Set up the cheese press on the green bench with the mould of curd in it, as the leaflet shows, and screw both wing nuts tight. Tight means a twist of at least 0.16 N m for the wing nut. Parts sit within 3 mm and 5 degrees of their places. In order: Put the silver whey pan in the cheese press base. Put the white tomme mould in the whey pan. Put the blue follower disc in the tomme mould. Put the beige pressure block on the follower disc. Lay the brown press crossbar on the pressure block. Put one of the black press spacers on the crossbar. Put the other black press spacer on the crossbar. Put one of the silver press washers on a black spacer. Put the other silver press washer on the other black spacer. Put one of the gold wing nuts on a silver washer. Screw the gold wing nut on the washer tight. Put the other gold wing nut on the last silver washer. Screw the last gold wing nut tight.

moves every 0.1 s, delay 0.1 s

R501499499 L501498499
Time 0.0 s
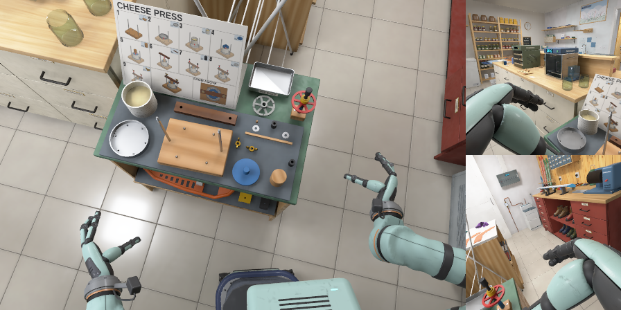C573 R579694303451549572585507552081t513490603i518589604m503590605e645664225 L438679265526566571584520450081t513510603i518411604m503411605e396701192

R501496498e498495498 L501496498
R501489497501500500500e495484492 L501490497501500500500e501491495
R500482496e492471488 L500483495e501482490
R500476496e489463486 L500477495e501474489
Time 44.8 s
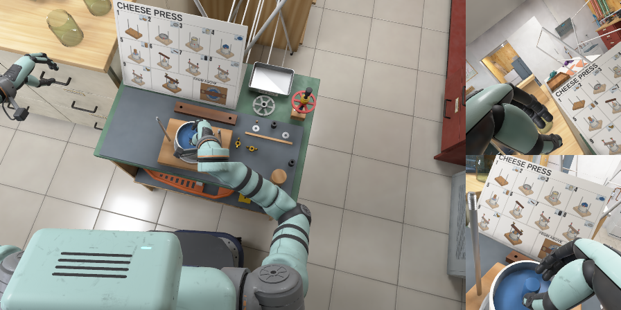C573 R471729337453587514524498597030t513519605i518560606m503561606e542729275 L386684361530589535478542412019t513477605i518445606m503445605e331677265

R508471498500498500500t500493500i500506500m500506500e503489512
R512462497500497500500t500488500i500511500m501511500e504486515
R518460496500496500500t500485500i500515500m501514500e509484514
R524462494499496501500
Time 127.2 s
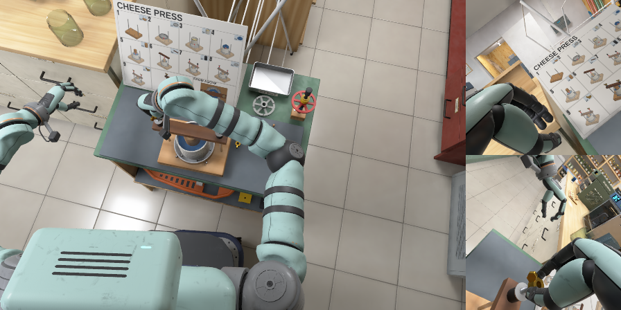C573 R447706342499600501411498545005t513526604i514552606m506537557e532689305 L386718361530589535477542412015t513475604i518447605m504447605e333695260

R500502498
R501502499
R501501499
hold
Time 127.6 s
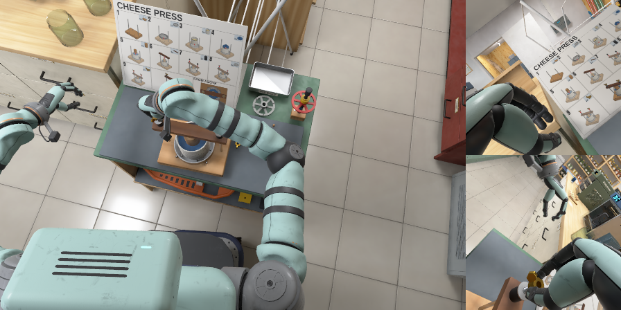C573 R447708342499600501411499545005t513526604i514552606m506537557e532690305 L386719361530589535477542412015t513475604i518447605m504447605e333695260

hold
hold
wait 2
R502498498
hold
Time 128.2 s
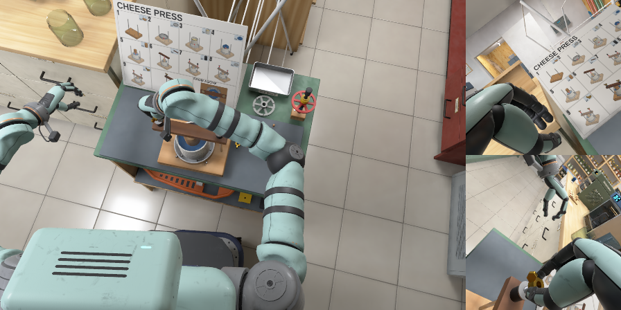C573 R447708342499600501411499545005t513526604i514552606m506537557e532690305 L386719361530589535477542412015t513475604i518447605m504447605e333695260

hold
R501499499
hold
R501500499
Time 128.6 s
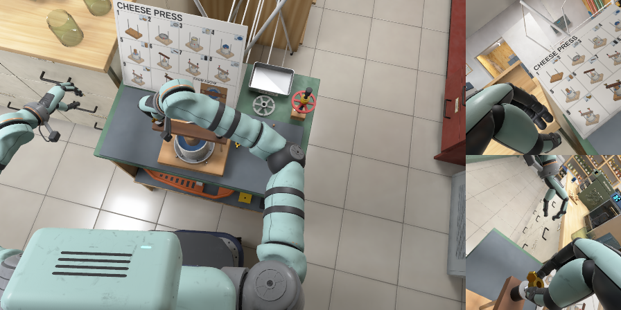C573 R447708342499600501411499545005t513526604i514552606m506537557e532690305 L386718361530589535477542412015t513475604i518447605m504447605e333695260

R501502499
R501504499
R501505498
R501504498
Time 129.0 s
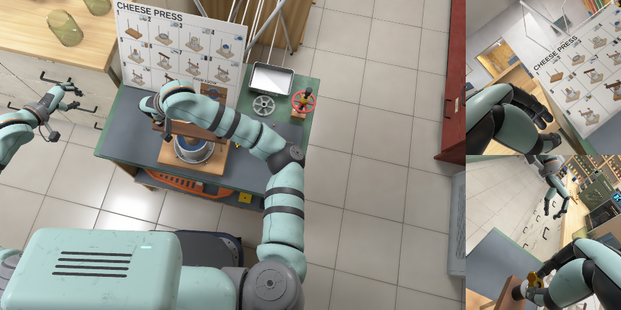C573 R447710342499600501411499545005t513526604i514552606m506537557e532691304 L386719361530589535477542412015t513475604i518447605m504447605e333695260

R501501499
Rt501502500i500498500
R501498499t500499500i500501500
hold
R501498499t500498500i500502500
Rt500498500i500502500
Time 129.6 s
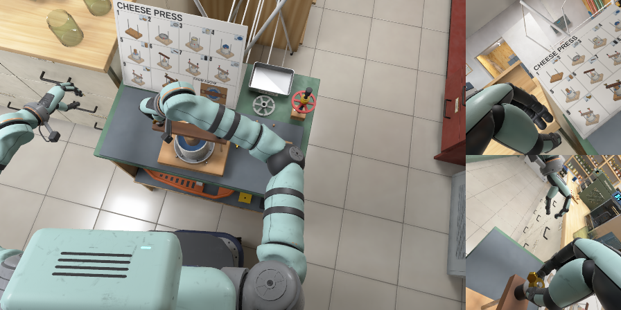C573 R447710342499600501411499545008t513525604i514553606m506537557e532691304 L386719361530589535477542412015t513475604i518447605m504447605e333695260

Rt500497500i500503500
Rt500492500i500509500m500500502
Rt500487500i500513500m500499503
Ri499512500m500500504
Rt499492500m500500504
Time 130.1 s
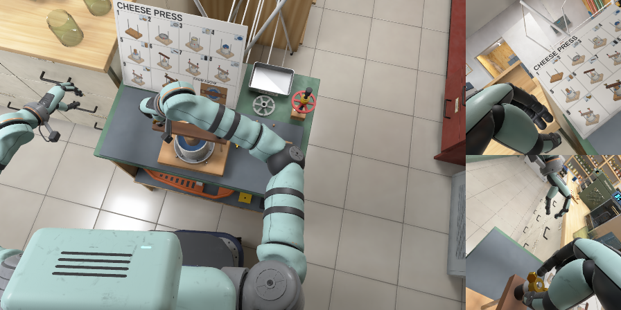C573 R447710342499600501411499545022t513515604i513564606m506536559e532691304 L386718361530589535477542412015t513475604i518447605m504447605e333695260

hold
hold
R506496502500500499500
R512494505
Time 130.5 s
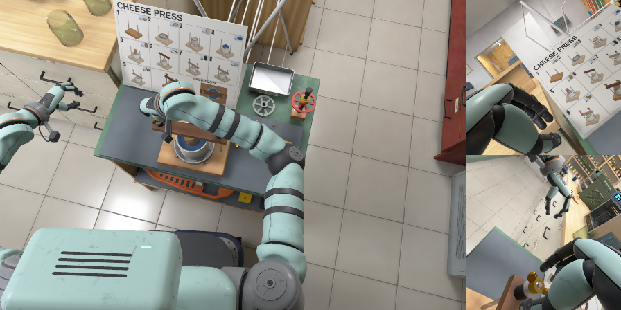C573 R447710342499600501411499545030t513510604i513568606m506536562e532691304 L386719361530589535477542412015t513475604i518447605m504447605e333695260

R515494505499500499500
R517496503
R517497498e511504496
R517498494
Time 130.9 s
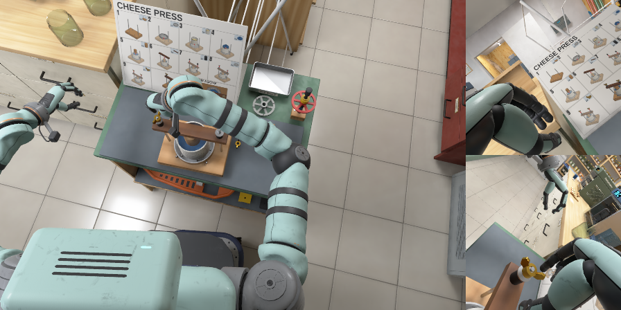C573 R454709344501600501411500545030t513510604i513569606m506536562e537690303 L386718361530589535477542412015t513475604i518447605m504447605e333695260

R514499490
R511499486
R506498484i500495499
R500499483i501494499
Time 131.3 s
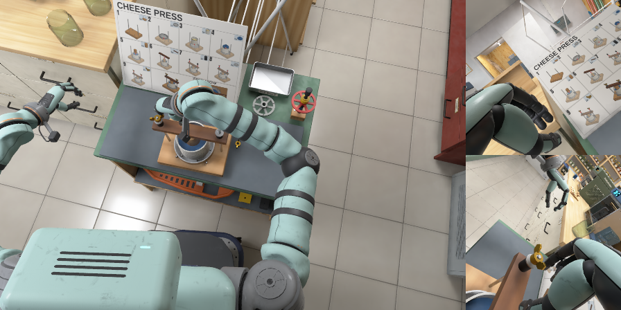C573 R459709339501600501411500545032t512510604i512572606m506536562e542691302 L386719361530589535477542412015t513475604i518447605m504447605e333695260

R493499484
R487498487499500500500i501497500
R484499493i501498500
R484499500500500500500i501500501
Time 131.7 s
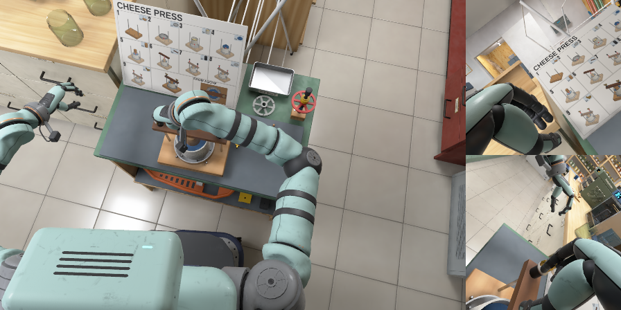C573 R454709334501600500411501546028t512509604i512565605m506536562e539691303 L386718361530589535477542412015t513475604i518447605m504447605e333695260

R486499507i501502501
R490499512i501504501
R496499514i501505500
R502499515500501501500i500506500
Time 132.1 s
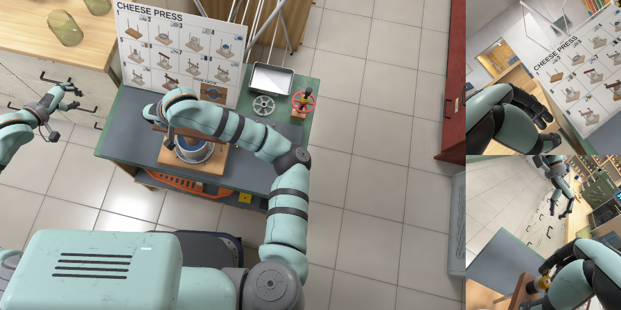C573 R449709338501600500411501545028t512510604i514564605m506536562e534690304 L386718361530589535477542412015t513475604i518447605m504447605e333695260

R508499513i499506500
R513499511i499505500
R516499506
R518498500i498501500
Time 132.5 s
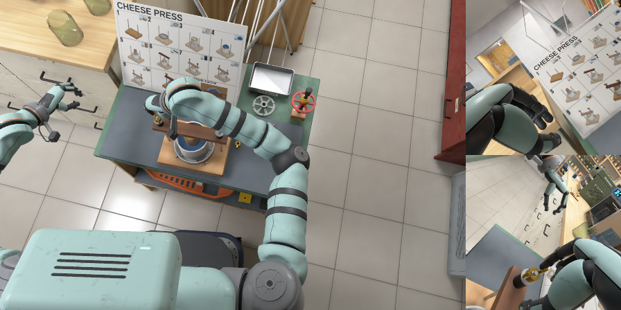C573 R452709343500600499411500546032t512510604i514572605m506536562e536690304 L386718361530589535477542412015t513475604i518447605m504447605e333695260

R517498493i498499500e513505495
R514499488i498496500
R508499484i499494500
R502499482500501500500i500493500
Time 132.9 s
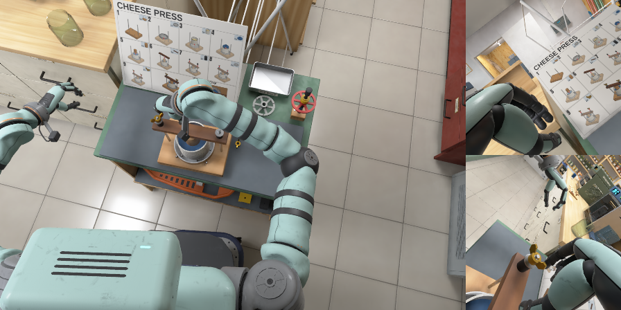C573 R458709340500600500411500546033t512509604i511575605m506536562e542692302 L386719361530589535477542412015t513475604i518447605m504447605e333695260

R496498483i501492500
R490498485i502493500
R486499490
R484499496i502498500
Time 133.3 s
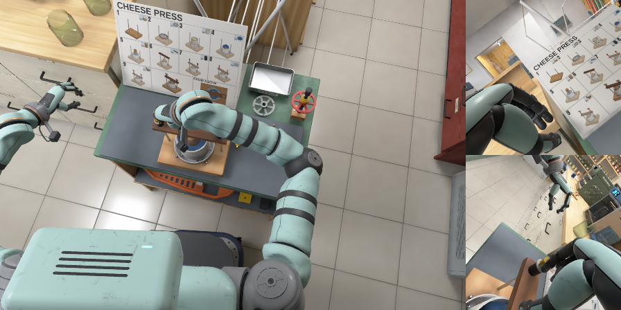C573 R456709334500600500412500547029t512509604i511566605m506536562e540691302 L386718361530589535477542412015t513475604i518447605m504447605e333695260

R485499503i502501500
R487499508
R492499513i501505501
R498499515i500506501
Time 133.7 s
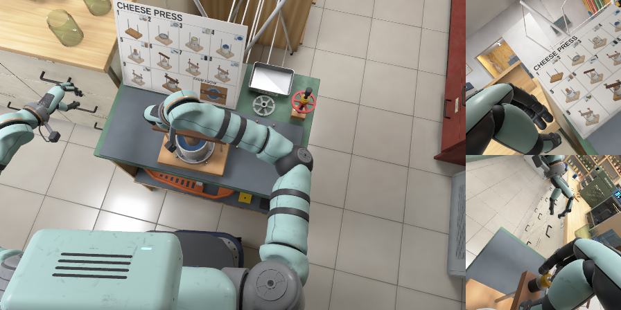C573 R449709337500600500412500547027t512510604i514563605m506536562e535690304 L386718361530589535477542412015t513475604i518447605m504447605e333695260

R505499514i499507500
R511499513501501500500i499506500
R515499509
R517498503
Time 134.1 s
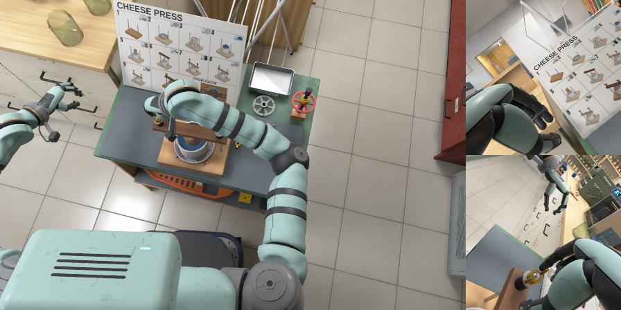C573 R452709343500600500412500547031t512510604i514571605m506536562e536690304 L386719361530589535477542412015t513475604i518447605m504447605e333695260

R517498496i498500500
R515499490i498498500e512505495
R511499486i498496500e510505496
R506498483i499494500e507503497
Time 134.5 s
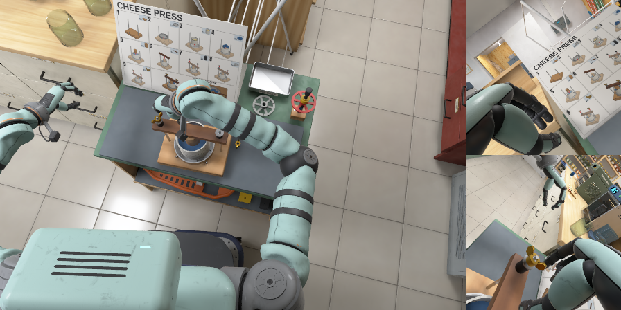C573 R458709341500600501412500548033t512510604i512575605m506536562e542692302 L386719361530589535477542412015t513475604i518447605m504447605e333695260

R499499483i501492500
R493499484i502492500
R488499487499500500500i502493500
R485498492i502496500
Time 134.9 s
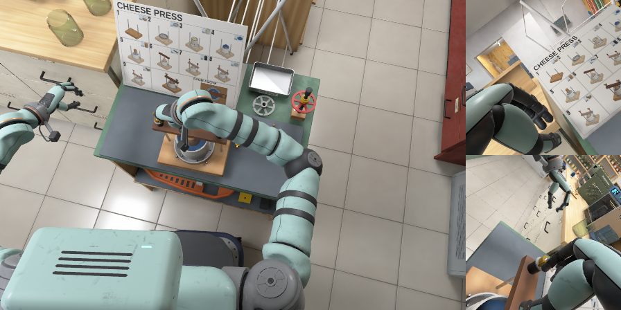C573 R457709335500600500412500548030t512509604i511567605m506536562e541692302 L386718361530589535477542412015t513475604i518447605m504447605e333695260

R484499499500500500500i502499500
R485499505i502502500
R490499511i501504500
R495499515i500506500
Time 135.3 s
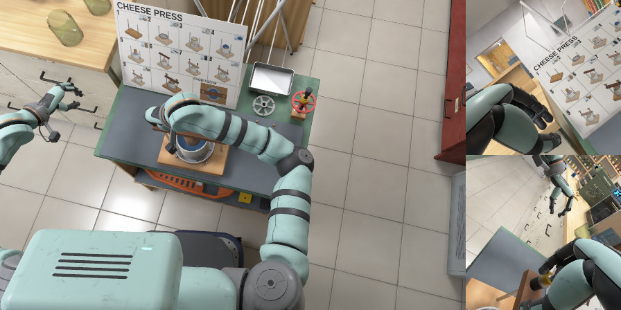C573 R450709336500600500412500548027t512510604i514562605m506536562e535691304 L386718361530589535477542412015t513475604i518447605m504447605e333695260

R502499515i499507500
R507499514
R512499511501501500500i499506501
R516499506
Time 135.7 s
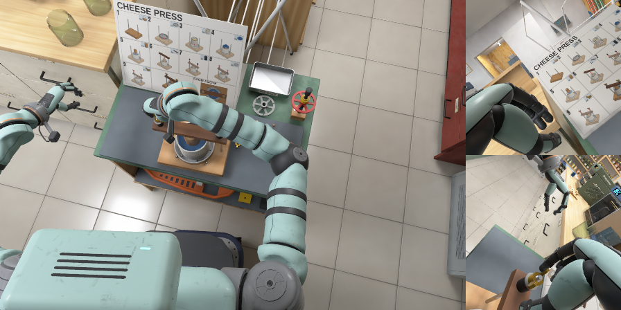C573 R451710342500600500412500548031t512510604i514569605m506536562e535690304 L386718361530589535477542412015t513475604i518447605m504447605e333695260

R518498500500501500500
R517498494i499498500
R513499488i499496500
R509499484i499494500
